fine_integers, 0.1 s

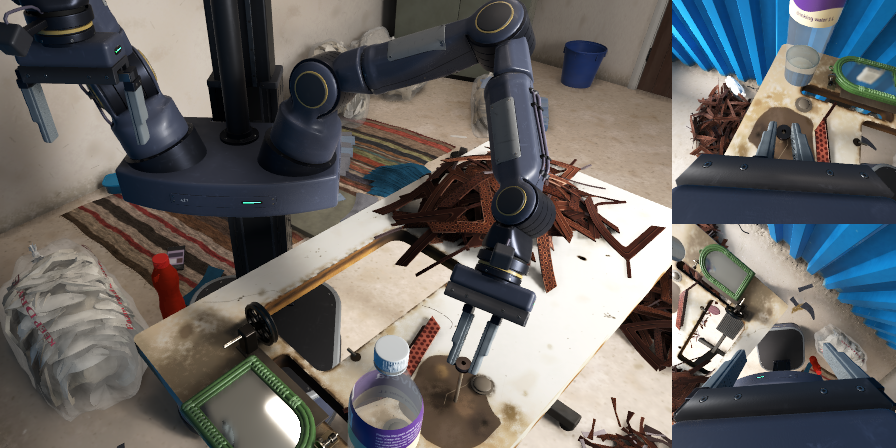R 445 -70 1117, 0 0 -100, 0 -100 0, 110. L 571 422 849, 60 -35 -72, -50 -87 0, 20. Camera 1035 261 1422, -80 -3 -60, -4 100 0
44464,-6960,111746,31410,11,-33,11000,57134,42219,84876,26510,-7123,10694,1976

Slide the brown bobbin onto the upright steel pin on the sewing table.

44457,-6940,111747,31416,12,-12,11000,57051,42333,84744,25795,-6921,11860,968
